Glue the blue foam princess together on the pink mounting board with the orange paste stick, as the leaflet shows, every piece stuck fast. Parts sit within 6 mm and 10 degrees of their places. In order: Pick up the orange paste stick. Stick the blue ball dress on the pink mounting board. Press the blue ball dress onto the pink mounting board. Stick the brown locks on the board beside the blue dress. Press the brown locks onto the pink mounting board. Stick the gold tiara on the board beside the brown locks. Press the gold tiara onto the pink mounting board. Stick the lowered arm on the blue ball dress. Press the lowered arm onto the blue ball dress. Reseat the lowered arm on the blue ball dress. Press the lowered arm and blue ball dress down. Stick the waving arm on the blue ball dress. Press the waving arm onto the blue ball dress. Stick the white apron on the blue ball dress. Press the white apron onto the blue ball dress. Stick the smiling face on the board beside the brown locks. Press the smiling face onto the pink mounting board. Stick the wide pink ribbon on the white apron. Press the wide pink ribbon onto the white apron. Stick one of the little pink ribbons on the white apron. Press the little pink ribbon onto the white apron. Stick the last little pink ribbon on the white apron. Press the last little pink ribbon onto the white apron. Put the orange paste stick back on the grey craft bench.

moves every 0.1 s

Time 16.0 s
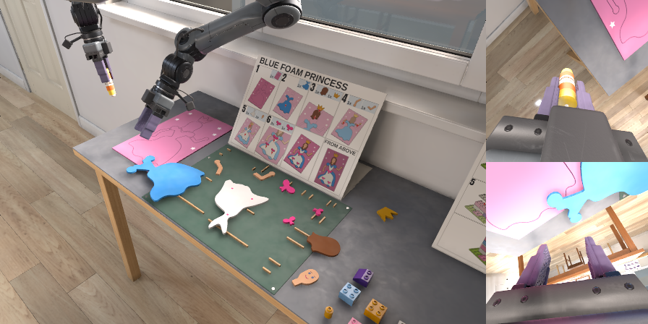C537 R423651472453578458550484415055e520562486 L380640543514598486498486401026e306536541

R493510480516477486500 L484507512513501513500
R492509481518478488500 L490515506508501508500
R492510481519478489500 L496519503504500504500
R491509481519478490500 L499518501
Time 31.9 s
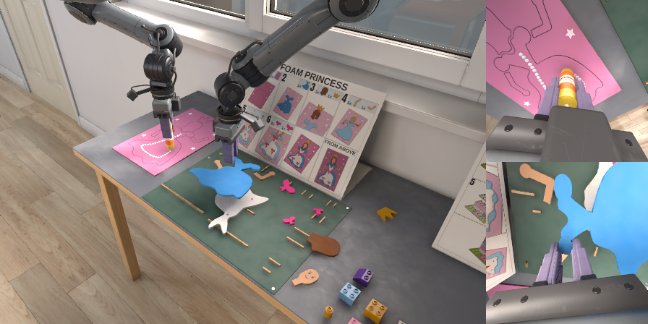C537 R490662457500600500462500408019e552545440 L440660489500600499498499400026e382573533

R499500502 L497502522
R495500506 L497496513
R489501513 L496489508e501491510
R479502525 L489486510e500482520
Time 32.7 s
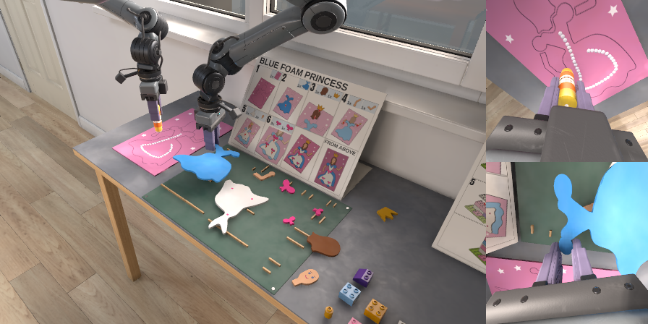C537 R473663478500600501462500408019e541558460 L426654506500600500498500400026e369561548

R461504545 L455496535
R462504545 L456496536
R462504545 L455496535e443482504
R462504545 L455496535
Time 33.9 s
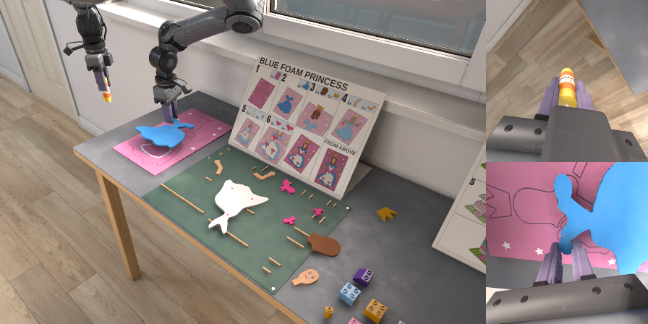C537 R437667521500600500462500408019e500569493 L375649547500600500499500400026e313537547

hold
R500500500
hold
R500501500
R500505500500501500500
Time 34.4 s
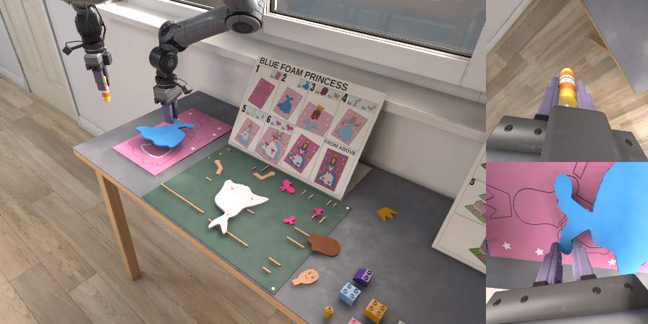C537 R437667521500600501462500408019e500569493 L374649548500600500499500400026e312536546

R501509500500502500500
R501512500500503500500
R500512500500503500500
R500510500
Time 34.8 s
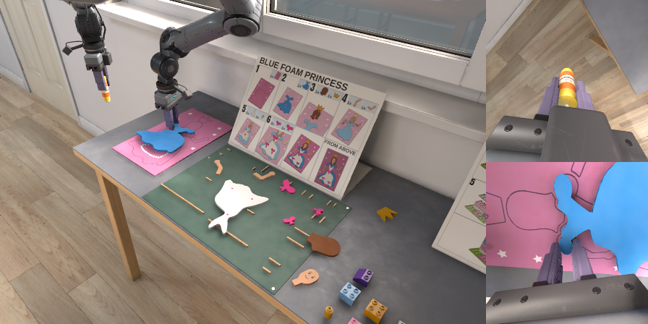C537 R437672521500600500458500409019e498570492 L374649548500600500499500400026e312537546

R500507500500500500519
R500504500
hold
hold
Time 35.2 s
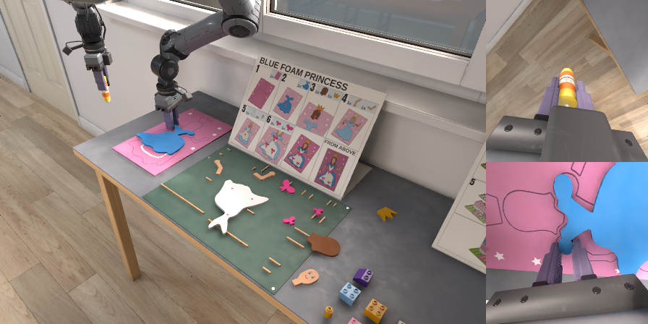C537 R437674521500600500458500409028e497571492 L374649548500600500499500400026e312536546

hold
hold
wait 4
R500499500
R500495499
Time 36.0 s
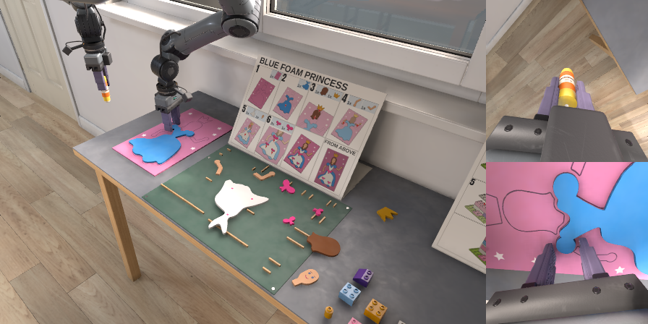C537 R437674521500600500458500409038e497571492 L374649548500600500499500400026e312537546

R500491496
R498493486
R495497473
R493500459
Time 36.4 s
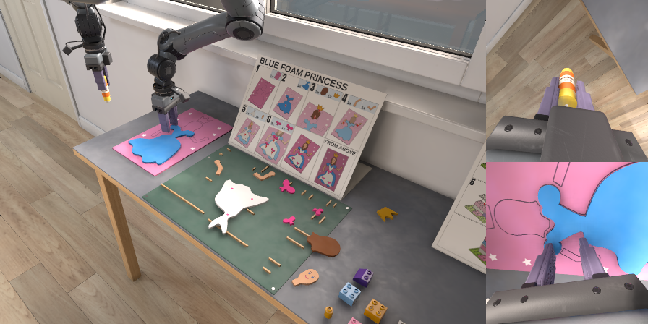C537 R436671515500600501458501409038e500572489 L374649548500600500499500400026e312536546

R492501453e507509485
R493501461e504507488
R495502474e502505491
R497504487
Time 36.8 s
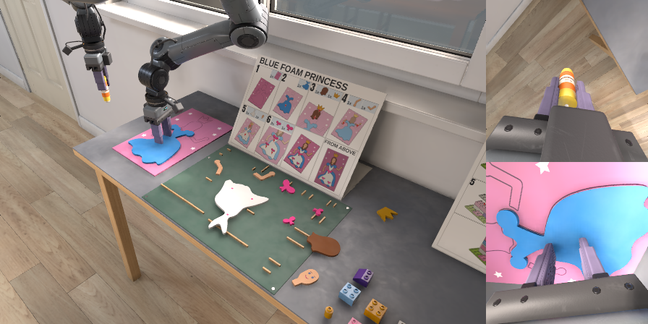C537 R433672499500600501458500409038e502575484 L374649547500600500499500400026e312536546

R500507495
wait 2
R500502500
L500500500
R500501500 L501500500
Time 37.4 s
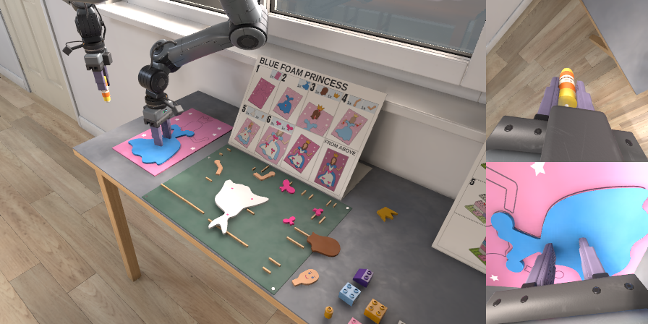C537 R433673497500600500458500409038e502576483 L374649548500600500499500400026e313536546

R500494500 L507500498
R502486499500500500540 L515501494
R511480492500500500540 L528502489e525510512
R522481481500500500540 L541503485e537514516
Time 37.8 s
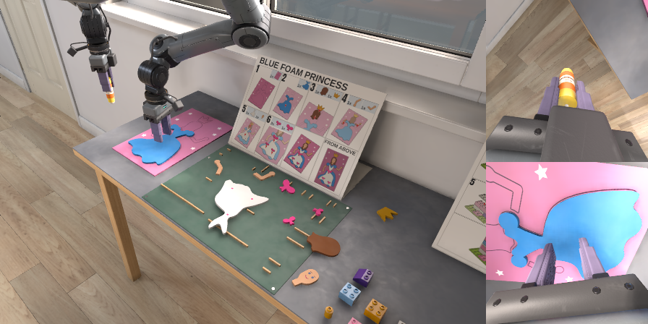C537 R434668496500600500458500409038e505575482 L381649545500600500499500400026e318539549

R533487470500500500540 L551503482
R541493462500499500540 L553503480
R544496458500499500531e546485471 L554503479
R544496458e545480469 L553504479
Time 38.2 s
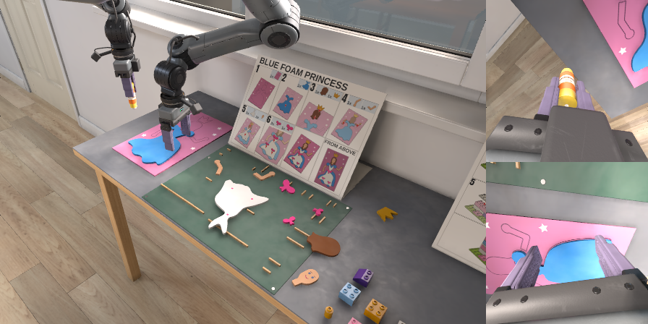C537 R451664480500600500459500409091e523570472 L404651537500600500499500400026e339548554

R545496459e544476465 L554504480500501500500
R545496458499499500500 L554503480
R545496458 L554503480
R544496459500499500500 L553504480e556510490
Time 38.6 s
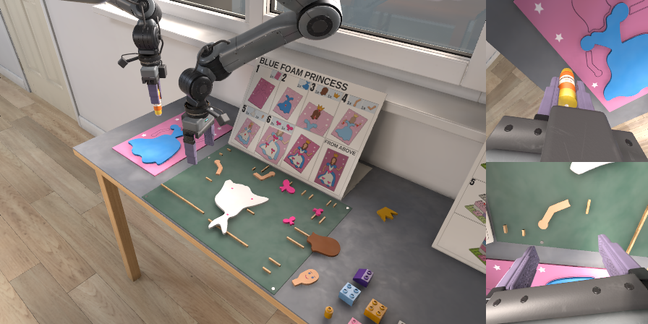C537 R470662462500600500460500408093e542558455 L427652528500600500498500400026e363555553

R544496459e532463449 L554503480
R544496459e525463438 L552503481500500500500
R544496458e518462438 L542507484
R544496458501499500500e511461443 L530510488
